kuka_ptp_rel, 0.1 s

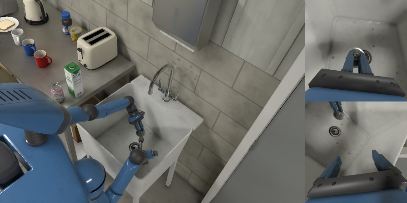R joints -1 4 136 5 -104 130, 503 -189 276, 57 10 -82, 68 -61 40, 94. L joints -5 56 19 41 -80 78, 677 19 136, -8 -64 -77, -99 12 0, 19. Torso joints 487. Camera -153 -618 1670, 53 37 -76, 66 -74 10

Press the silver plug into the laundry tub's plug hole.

L: PTP_REL {A1 -0.52, A2 -1.54, A3 -0.66, A4 0.42, A5 1.97, A6 -1.10}
L: GRIP(0.5)
